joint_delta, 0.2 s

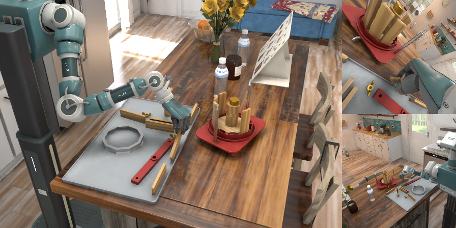R joints -38 14 76 111 16 -80 30, 12 -641 85, -14 0 -99, 0 -100 0, 0, tips 15 36 125, 16 58 126, 7 43 71, -10 40 63, -22 39 57. Torso joints 885. Base. Camera -1012 -1026 904, 77 32 -56, 37 -93 -2

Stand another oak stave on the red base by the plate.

R481550480524458406505500t501504499i501496499m500500500r500500501l500500500 B500500500
